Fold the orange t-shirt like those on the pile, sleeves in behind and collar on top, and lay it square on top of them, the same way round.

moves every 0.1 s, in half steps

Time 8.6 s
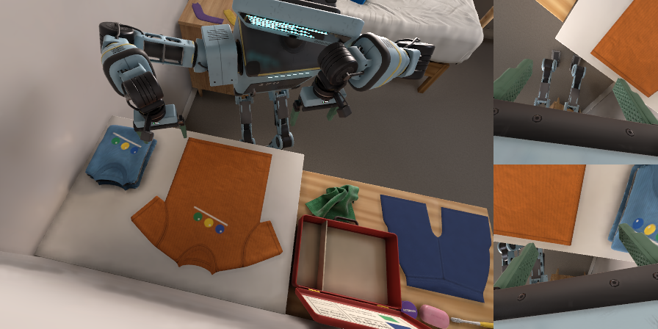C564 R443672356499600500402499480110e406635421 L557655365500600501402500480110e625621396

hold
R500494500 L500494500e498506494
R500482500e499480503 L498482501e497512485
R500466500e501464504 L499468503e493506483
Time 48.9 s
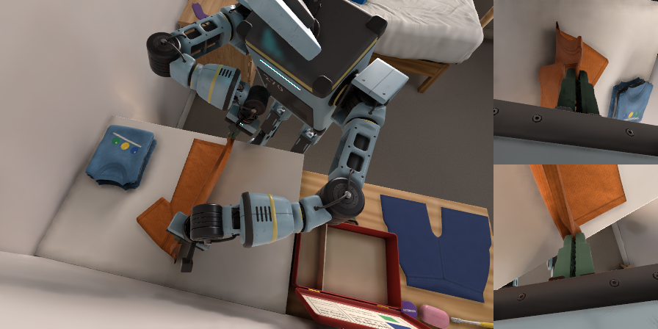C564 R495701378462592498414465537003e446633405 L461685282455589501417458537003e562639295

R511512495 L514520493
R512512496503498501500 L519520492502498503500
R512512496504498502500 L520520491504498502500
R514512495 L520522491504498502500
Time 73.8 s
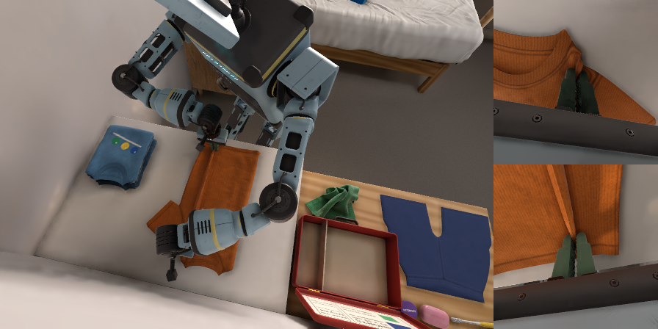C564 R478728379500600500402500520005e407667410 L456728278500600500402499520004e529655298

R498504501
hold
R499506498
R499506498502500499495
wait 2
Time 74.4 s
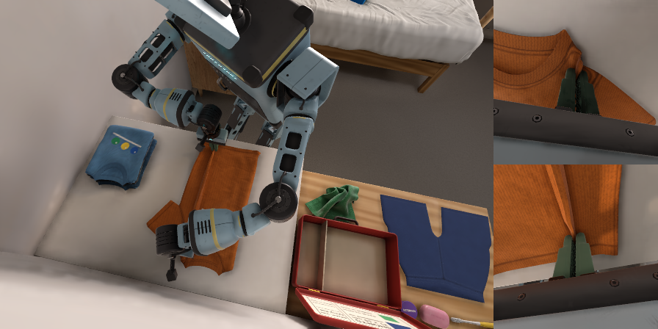C564 R478728379500600500402500520003e407667410 L456728278500600500402499520004e529655298

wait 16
R500502500498502501500 L500502500499502498500
R499498498 L501498502
R500494500 L503490501499502498500
R500492500 L503484498497500499500
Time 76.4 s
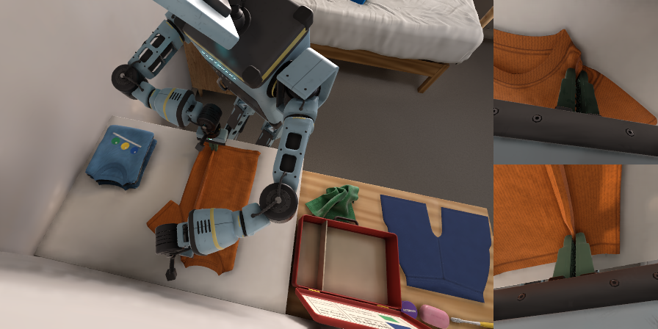C564 R478727379500600500402500521003e407667410 L456727279500600500402501521003e529654298

R503488501497500499500 L504478499
R504486499 L506478501498500497500
R504484499497498499500 L507476500498500497500
R504484499496498498500 L508476502498498497500
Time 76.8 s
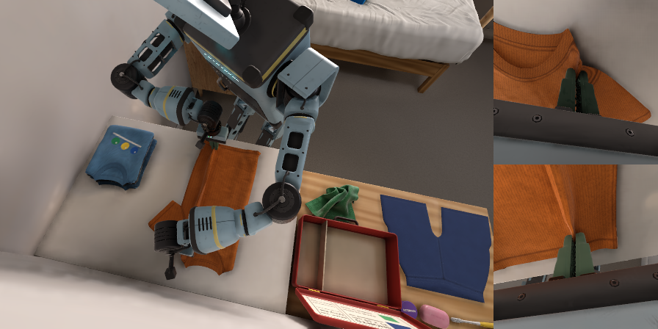C564 R478724379500600498402501521003e407666409 L458722278501600497402502521003e531652297

R507482500496498498500 L512472499498498497500
R510480500498498497500 L514472500497498495500
R510478500498498497500 L518470497497498495500
R510478500497498495500 L519468499497498495500
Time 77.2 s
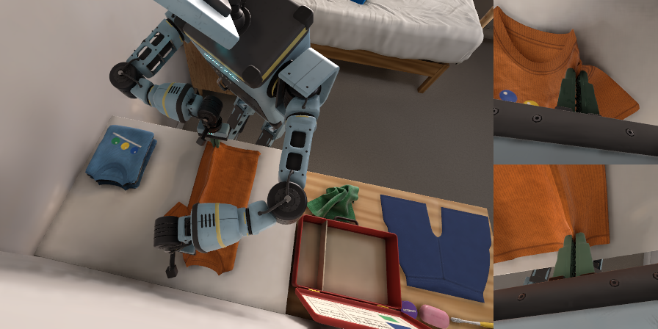C564 R480720378503600495402503519003e407664409 L461716278504600495402505519003e534649296

R513478501497496495500 L522466500495498493500
R514478500495496493500 L524468500494496492500
R516476499495496493500 L528466498496496491500e512474496
R517476500495496493500 L530466498496496491500
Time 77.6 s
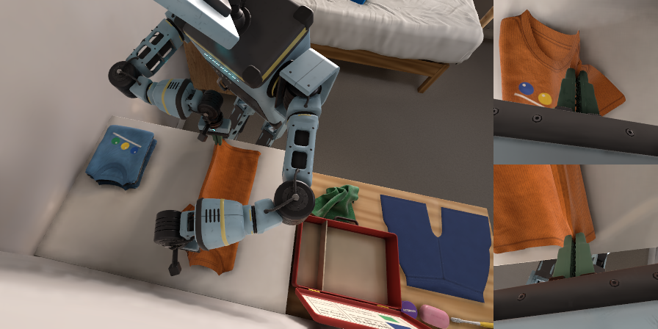C564 R483714378507599492402508516003e406663409 L466708278510599491402511517003e537645295

R519476499495496493500 L532462497496496491500
R520476498494496492500 L533464499495494489500
R522476500496494491500 L534466500496494488500
R522478500496494491500 L536466499496494488500
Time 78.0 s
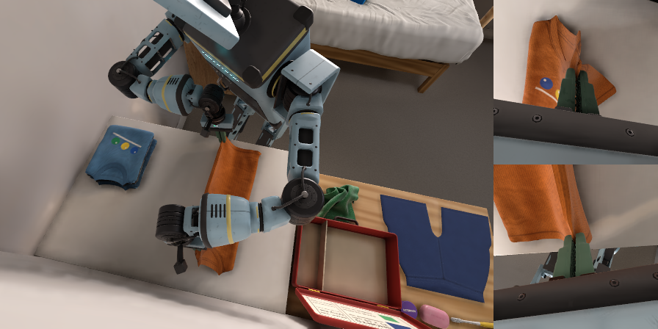C564 R488709378513598489402515513003e407662408 L473700277518598488403519512003e540640295

R522478500496494491500 L538466498496494488500
R522478500496494491500 L538466498496494488500
R522478500496496491500 L536468499496494488500
R522480500496496491500 L536472499496494488500
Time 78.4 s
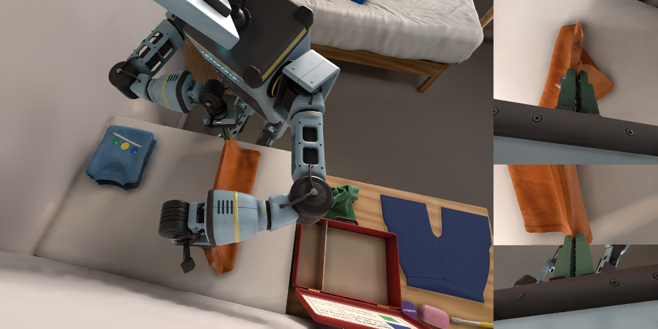C564 R492704378520597486403522508003e408662407 L482692277526595486404528507003e544637295

R522482500497494492500 L536472499496494491500
R519482499497494492500e504492495 L534474500498496490500e516474501
R518484497497494492500 L532476500498496490500e509462503
R516486499497496492500 L529478499498494490500e509468503
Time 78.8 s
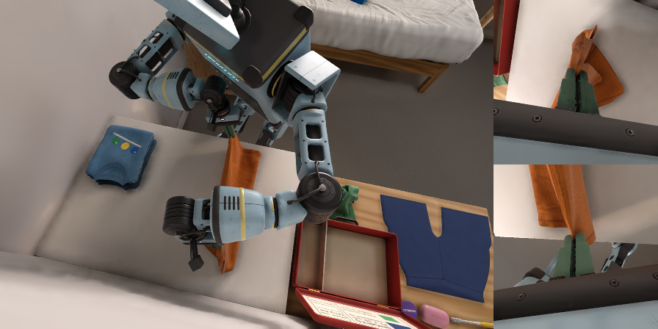C564 R497700378526595485404527504003e409661406 L489686277534593485406535503003e547632295

R514488500497496492500 L526482499497494492500e511478502
R514490500498496494500 L523486498497496492500e507480503
R512488499499496496500 L519484499498496494500e507482503
R509492499498498497500 L514488500499498496500e504484502
